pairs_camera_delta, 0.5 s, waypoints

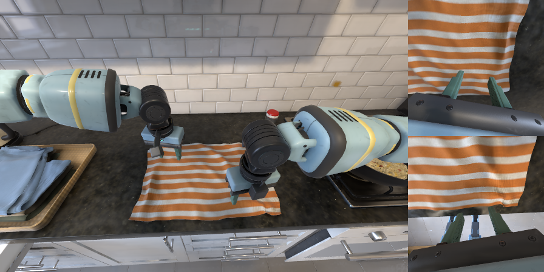R 112 170 417, 0 75 67, 98 -15 16, 52. L -116 65 511, 1 67 74, -98 -12 13, 52. Base. Head 0 42. Camera 1410, 0 -74 -67

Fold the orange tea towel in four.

R: position x=-109 y=+9 z=+7 rotation rx=+3.8 ry=+7.3 rz=+6.8 | L: position x=+110 y=-58 z=+105 rotation rx=+6.0 ry=-8.8 rz=-8.2
